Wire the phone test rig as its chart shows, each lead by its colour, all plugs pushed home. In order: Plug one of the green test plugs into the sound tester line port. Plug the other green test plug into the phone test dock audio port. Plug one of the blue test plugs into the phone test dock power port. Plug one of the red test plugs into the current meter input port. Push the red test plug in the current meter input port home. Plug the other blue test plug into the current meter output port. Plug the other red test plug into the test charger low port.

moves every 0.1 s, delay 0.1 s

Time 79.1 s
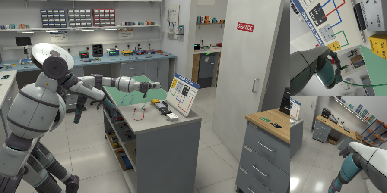C522 R449606450499600501599501512119t521486652i530630654m506630655e373643408 L527679776499514599400506498000t524454634i531436635m509444578e390659741

L501501500
Li501506497
L500501500
hold
hold
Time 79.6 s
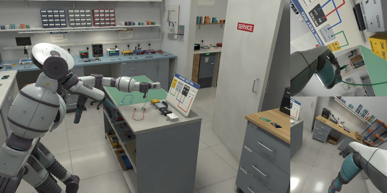C522 R450606450499600501599501512119t521486652i530630654m506630655e373643408 L528680776499514599400506498000t523454634i528436636m509444578e390660741

hold
hold
hold
hold
L501508500502500502500
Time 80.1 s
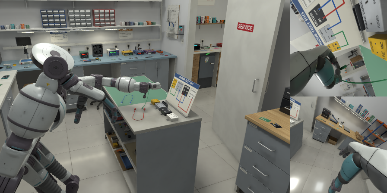C522 R450606450499600501599501512119t521486652i530630654m506630655e373643408 L528680776499514599400506498000t523454634i528436635m509444578e390660741

L503519501504500503500
L504531501505500504500t502493496m500500501
L504537501506500505500t501494497e510512493
L503533501e508510494
L502522501502500502500t501493497e505507496
